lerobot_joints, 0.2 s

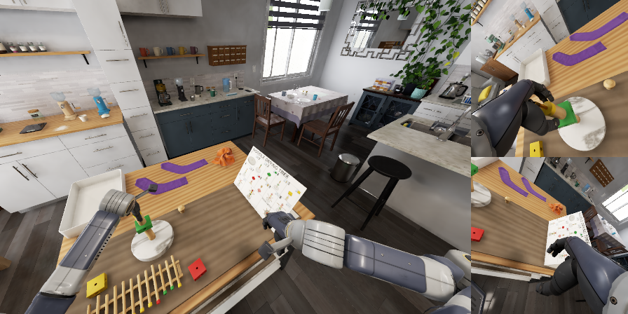R joints 58 66 -98 136 35 -83 60, 364 -121 1192, 0 0 -100, 97 26 0, 70, tips 15 5 125, 24 90 126, 6 89 125, -10 40 66, -22 39 60. L joints 72 44 -75 95 15 -81 52, 498 412 1111, 0 -1 -100, -72 -69 1, 37, tips 15 -21 125, 23 -73 125, 6 -73 125, -10 -41 65, -22 -39 59. Torso joints 831. Base. Head 0 37. Camera 119 1 1706, 80 0 -61, 0 -100 0
{"right_j1.pos": 58.3, "right_j2.pos": 65.6, "right_j3.pos": -98.3, "right_j4.pos": 135.7, "right_j5.pos": 34.7, "right_j6.pos": -83.4, "right_j7.pos": 60.1, "right_grip.pos": 72, "right_thumb_x.pos": 15.2, "right_thumb_y.pos": 4.6, "right_thumb_z.pos": 124.8, "right_index_x.pos": 23.5, "right_index_y.pos": 89.6, "right_index_z.pos": 125.5, "right_middle_x.pos": 5.9, "right_middle_y.pos": 88.8, "right_middle_z.pos": 125.3, "right_ring_x.pos": -9.9, "right_ring_y.pos": 40.2, "right_ring_z.pos": 66.3, "right_little_x.pos": -21.7, "right_little_y.pos": 39.2, "right_little_z.pos": 59.8, "left_j1.pos": 72.4, "left_j2.pos": 43.6, "left_j3.pos": -74.5, "left_j4.pos": 95.3, "left_j5.pos": 14.6, "left_j6.pos": -81.4, "left_j7.pos": 52.4, "left_grip.pos": 39, "left_thumb_x.pos": 15.0, "left_thumb_y.pos": -20.9, "left_thumb_z.pos": 124.6, "left_index_x.pos": 23.4, "left_index_y.pos": -72.9, "left_index_z.pos": 125.4, "left_middle_x.pos": 5.8, "left_middle_y.pos": -73.0, "left_middle_z.pos": 125.3, "left_ring_x.pos": -9.6, "left_ring_y.pos": -40.7, "left_ring_z.pos": 65.5, "left_little_x.pos": -21.5, "left_little_y.pos": -39.2, "left_little_z.pos": 59.2, "t1.pos": 831.3, "forward.pos": 0.0, "left.pos": 0.0, "turn_left.pos": 0.0, "pan.pos": 0.0, "tilt.pos": 37.2}

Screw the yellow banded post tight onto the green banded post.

{"right_j1.pos": 58.4, "right_j2.pos": 65.5, "right_j3.pos": -98.3, "right_j4.pos": 135.8, "right_j5.pos": 34.7, "right_j6.pos": -83.4, "right_j7.pos": 60.1, "right_grip.pos": 72, "right_thumb_x.pos": 15.2, "right_thumb_y.pos": 5.2, "right_thumb_z.pos": 124.8, "right_index_x.pos": 23.5, "right_index_y.pos": 90.1, "right_index_z.pos": 124.9, "right_middle_x.pos": 5.8, "right_middle_y.pos": 88.3, "right_middle_z.pos": 125.4, "right_ring_x.pos": -10.0, "right_ring_y.pos": 40.3, "right_ring_z.pos": 65.8, "right_little_x.pos": -21.0, "right_little_y.pos": 39.2, "right_little_z.pos": 59.9, "left_j1.pos": 59.0, "left_j2.pos": 44.0, "left_j3.pos": -68.0, "left_j4.pos": 89.0, "left_j5.pos": 4.7, "left_j6.pos": -98.1, "left_j7.pos": 76.9, "left_grip.pos": 39, "left_thumb_x.pos": 14.8, "left_thumb_y.pos": -21.0, "left_thumb_z.pos": 124.6, "left_index_x.pos": 23.3, "left_index_y.pos": -72.8, "left_index_z.pos": 125.4, "left_middle_x.pos": 5.8, "left_middle_y.pos": -73.0, "left_middle_z.pos": 125.3, "left_ring_x.pos": -9.6, "left_ring_y.pos": -40.7, "left_ring_z.pos": 65.6, "left_little_x.pos": -21.4, "left_little_y.pos": -39.4, "left_little_z.pos": 59.3, "t1.pos": 831.4, "forward.pos": 0.0, "left.pos": -0.1, "turn_left.pos": 0.0, "pan.pos": 0.1, "tilt.pos": 37.3}
